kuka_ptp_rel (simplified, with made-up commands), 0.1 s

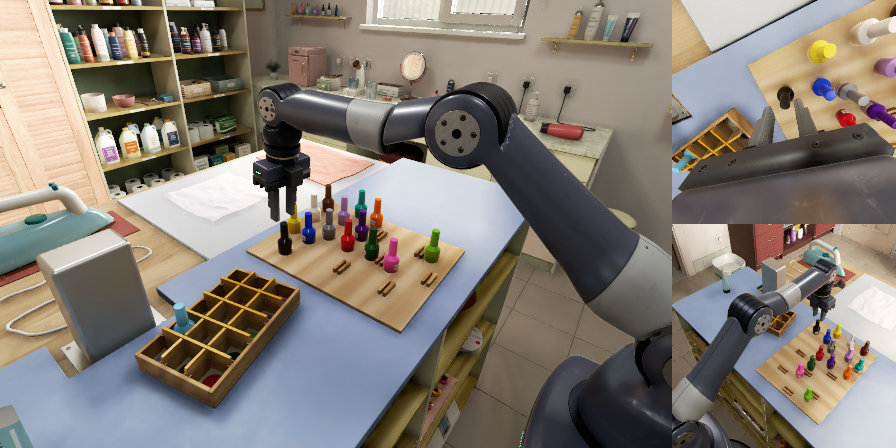R joints -3 62 27 0 87 7, 720 30 113, 7 0 -100, -8 -100 -1, 30. Torso joints 530. Base. Camera 205 499 492, 53 -68 -51, -78 -63 2

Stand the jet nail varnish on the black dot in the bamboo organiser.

PTP_REL {A1 0.00, A2 0.13, A3 0.61, A4 0.00, A5 -0.74, A6 0.00}
